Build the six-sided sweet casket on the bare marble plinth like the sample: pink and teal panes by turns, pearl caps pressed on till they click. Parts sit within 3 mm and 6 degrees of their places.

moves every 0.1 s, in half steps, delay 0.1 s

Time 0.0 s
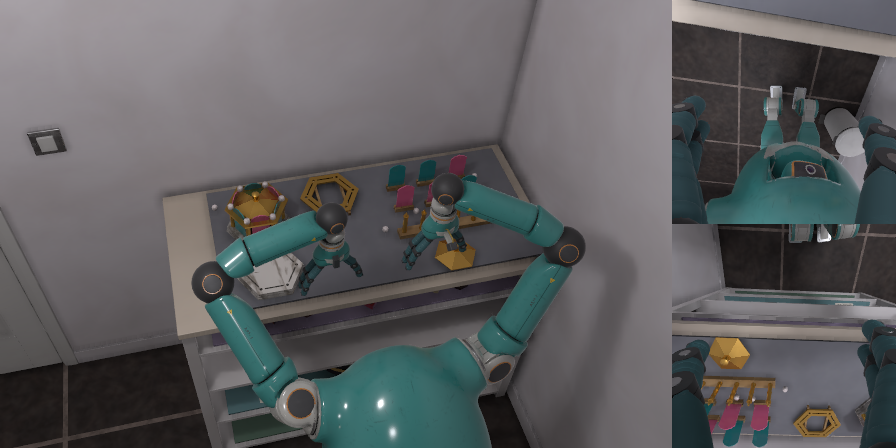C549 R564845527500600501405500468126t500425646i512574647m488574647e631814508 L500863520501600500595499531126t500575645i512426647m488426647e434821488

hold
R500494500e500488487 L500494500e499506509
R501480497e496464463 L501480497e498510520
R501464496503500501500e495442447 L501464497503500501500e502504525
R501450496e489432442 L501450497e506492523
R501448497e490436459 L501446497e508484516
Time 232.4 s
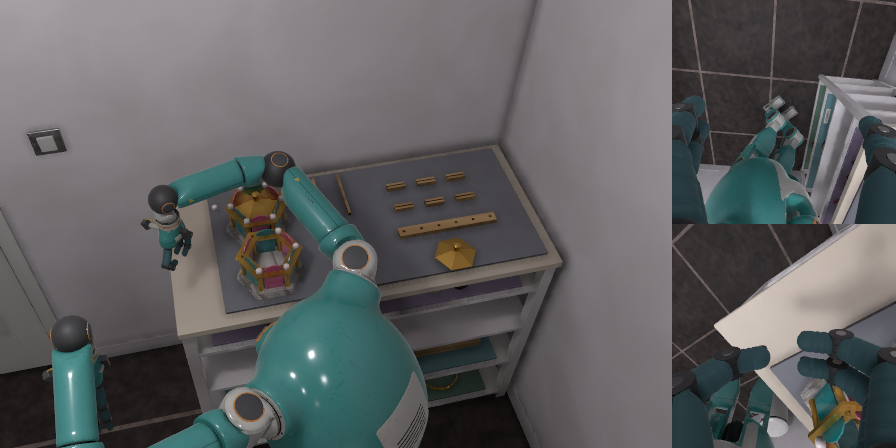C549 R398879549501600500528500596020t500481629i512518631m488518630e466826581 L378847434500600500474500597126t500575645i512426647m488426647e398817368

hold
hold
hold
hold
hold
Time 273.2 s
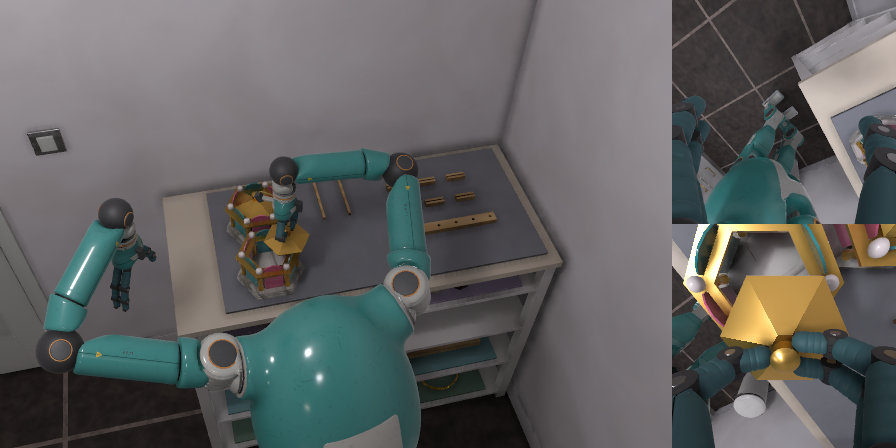C549 R467871566499600501525499597014t500483630i512514630m488514631e541824577 L384846508499600500534501594126t500575645i512426647m488426647e363817443

R458508495
R480506498
hold
hold
hold
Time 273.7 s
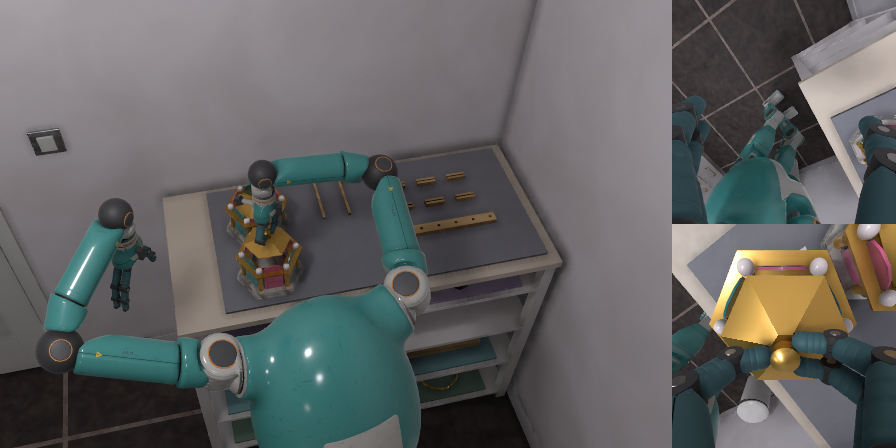C549 R456872565499600501525499597014t500483630i512514630m488514631e531825577 L384846508500600500534501594126t500575645i512426647m488426647e363817443

hold
R501510497
R503520497497498499500
R503524497497498497500
R501524497497498499500
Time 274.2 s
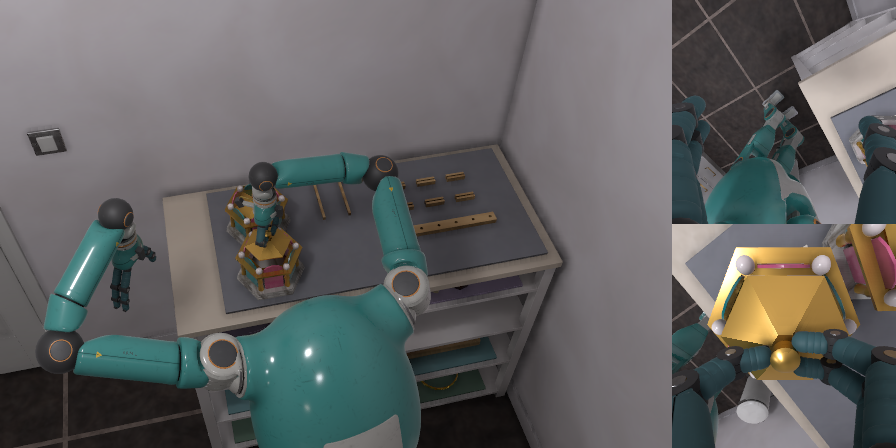C549 R457875565499600500525500597014t500483630i512514630m488514631e531826577 L384846508500600500534501594126t500575645i512426647m488426647e363817443

R501524497
R500520500
R500516500
R500514500
R500512500
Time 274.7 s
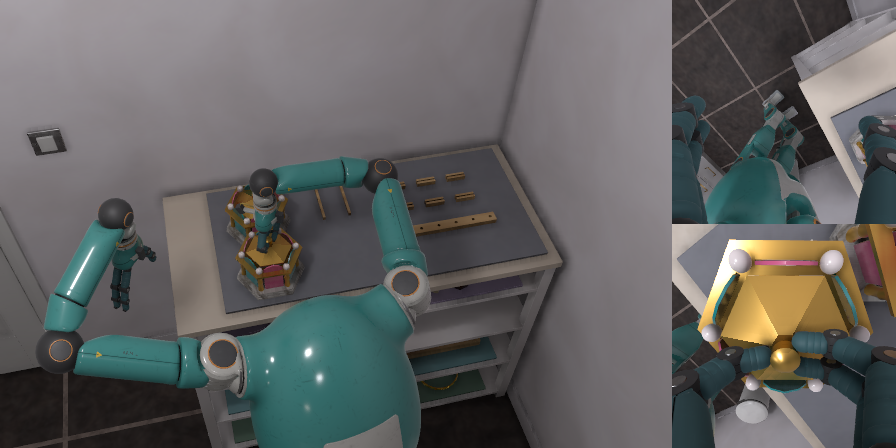C549 R457881564500600499524501597014t500483630i512514630m488514631e531829578 L384846508500600500534501594126t500575645i512426647m488426647e363817443

R500510500
R500506500
hold
hold
R500502500499500498500t500502499i500499500m500498499
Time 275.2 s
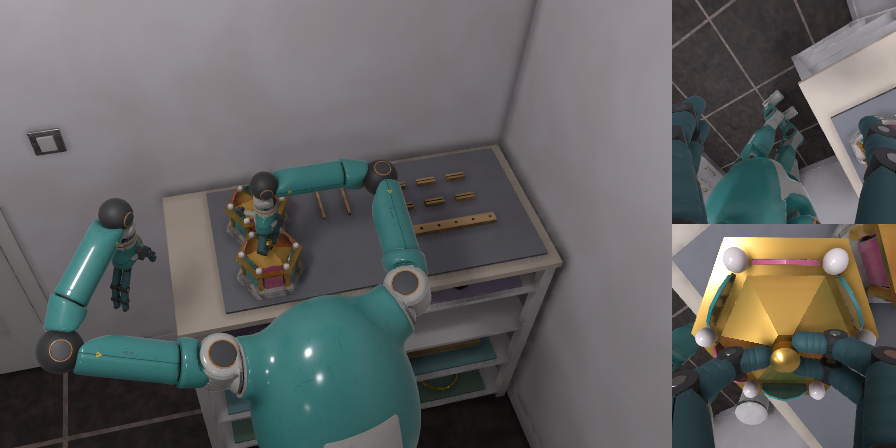C549 R457883564500600499524501597014t500483630i512514630m488514631e531830578 L384846508500600500534501594126t500575645i512426647m488426647e363817443

Rt500501500m500499500
Rt500499500i500501500m500501500
Rt500498500i500502500m500502500
Rt500496500i500504500m500504500
Rt500495500i500505500m500505500
Rt500490500i500511500m500512500
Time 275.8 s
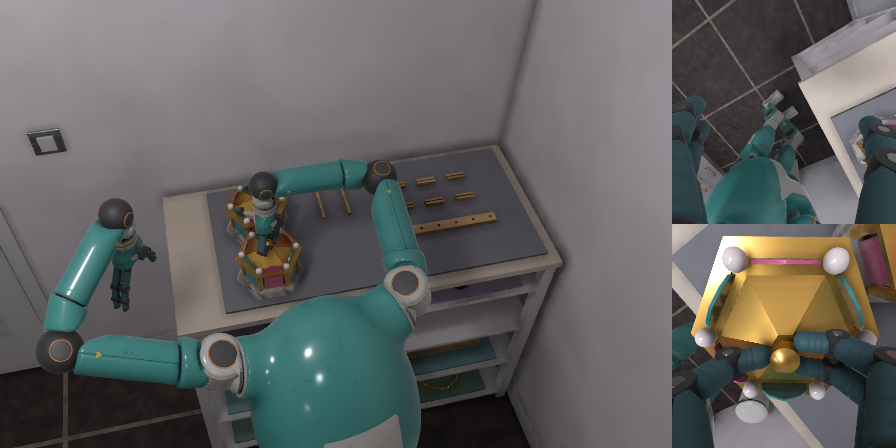C549 R457883564501600499524501597018t500481630i512516631m488516631e531830578 L384846508500600500534501594126t500575645i512426647m488426647e363817443

Rt500492500
Rt500495500
hold
hold
hold
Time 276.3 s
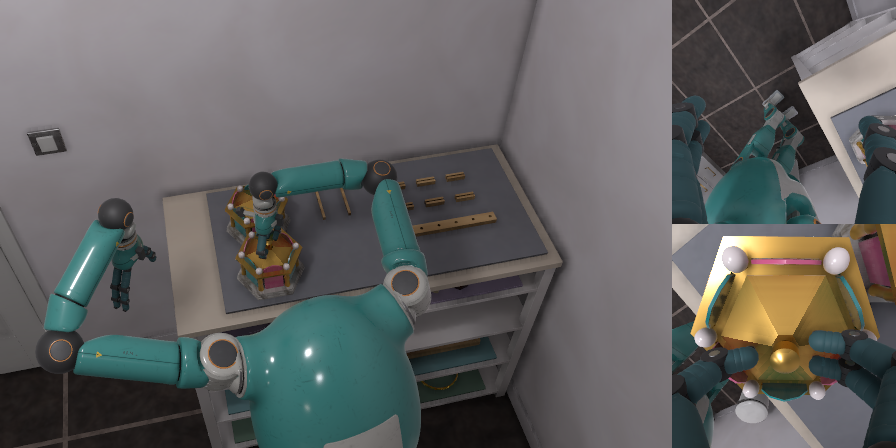C549 R457883564500600499524501597039t500471630i512527631m488527631e531830578 L384846508500600500534501594126t500575645i512426647m488426647e363817443

R500474500e501480496
R503448501
R506446504
R516462509
R535472522
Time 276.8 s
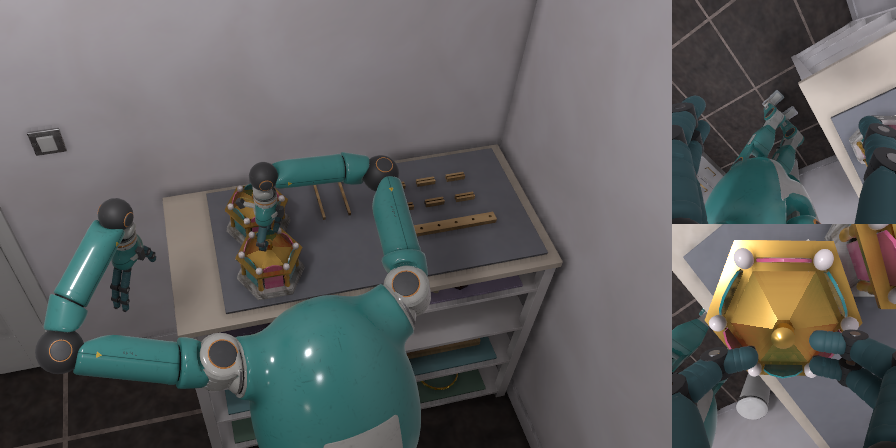C549 R458874565500600499524501597039t500471630i512527631m488528631e531826577 L384846508500600500534501594126t500575645i512426647m488426647e363817442

R558476535
R575478546
R584478550
R585478551500500500500
R586476553e580488488
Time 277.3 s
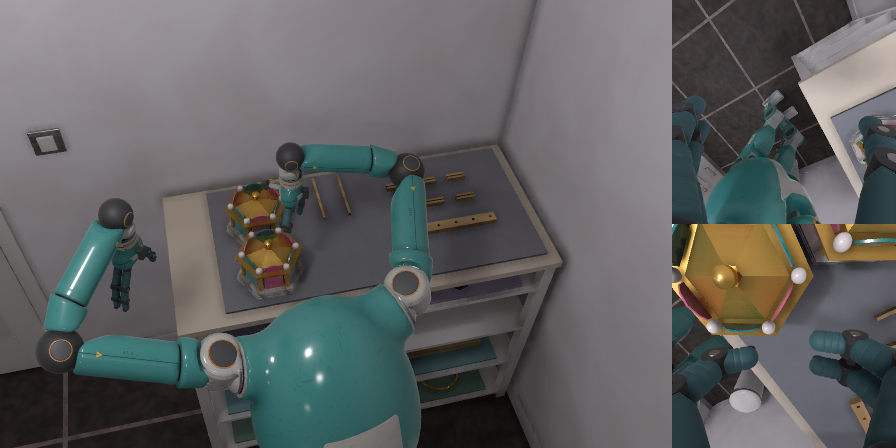C549 R476867576500600499524501597039t500471630i512527631m488528631e548824578 L384846508500600500534500594126t500575645i512426647m488426647e363817442

R586476553
R582476550
R571482541
R551484533
R527492518
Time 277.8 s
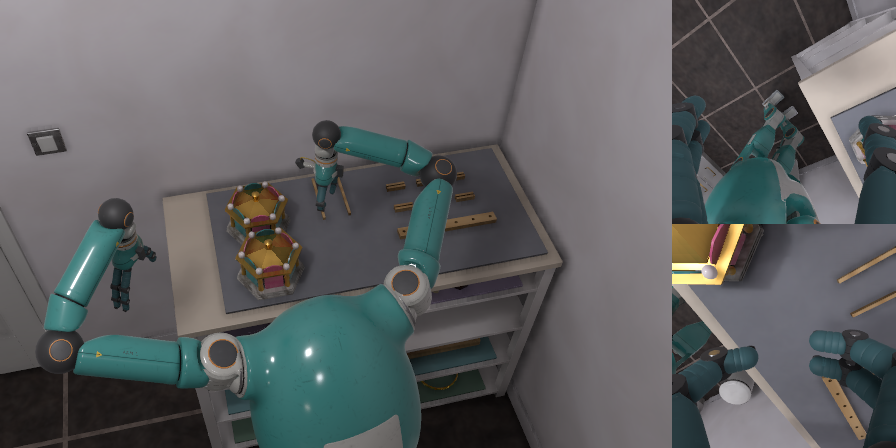C549 R498861589500600499524501597039t500471630i512527631m488528631e567823574 L384846508500600500534501594126t500575645i512426647m488426647e363817442

R508498506
hold
hold
hold
hold
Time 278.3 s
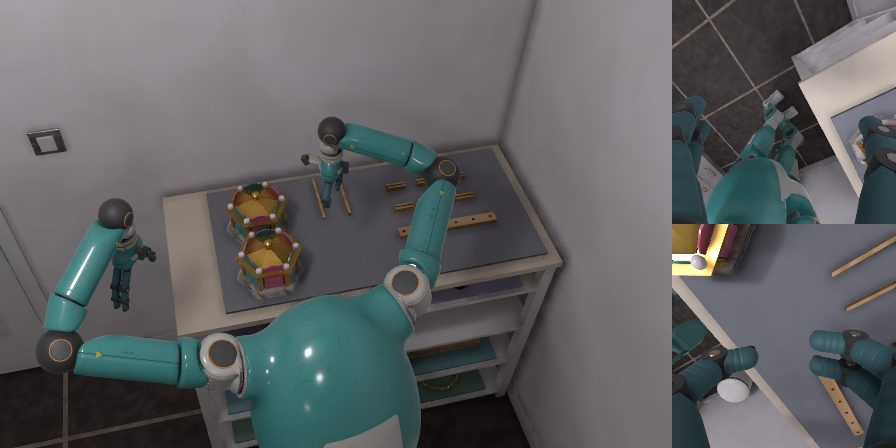C549 R500861591500600499524501597039t500471630i512527631m488528631e570823573 L384846508500600500534501594126t500575645i512426647m488426647e363817442

hold
hold
hold
hold
hold
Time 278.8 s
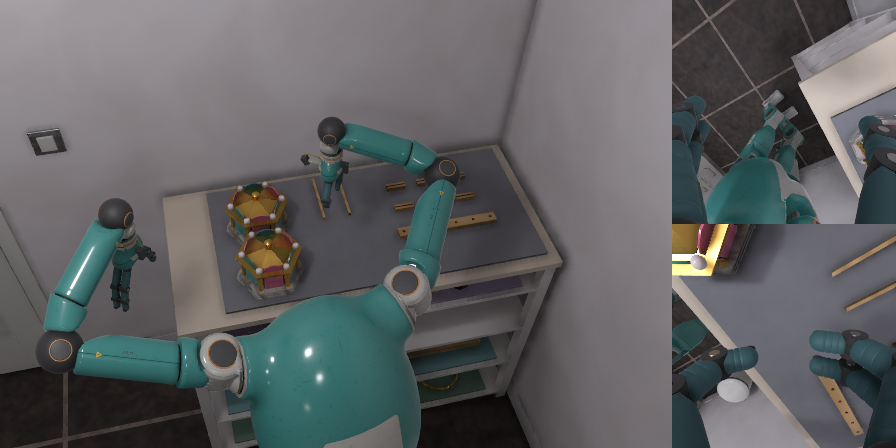C549 R500861591500600499524501597039t500471630i512527631m488528631e570823573 L384846508500600500534501594126t500575645i512426647m488426647e363817442

done
